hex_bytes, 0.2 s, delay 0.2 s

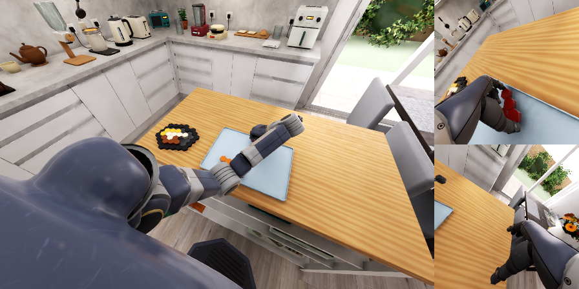R 497 279 158, 0 100 0, 58 0 81, 96, tips 15 -12 123, 21 106 124, 4 106 125, -13 107 122, -28 104 102. L 208 549 483, 0 100 1, 53 1 -85, 57, tips 15 1 125, 15 -99 126, 6 -44 73, -10 -40 64, -21 -39 58. Base. Head 35 50. Camera 1435, 0 76 65, 100 0 0

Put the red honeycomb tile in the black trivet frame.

80080080080080080000080080080080080080080080080080080080080080080080080979E8008008009148008008008008008008008007EF8008017F37FF7F37E3800800800800800
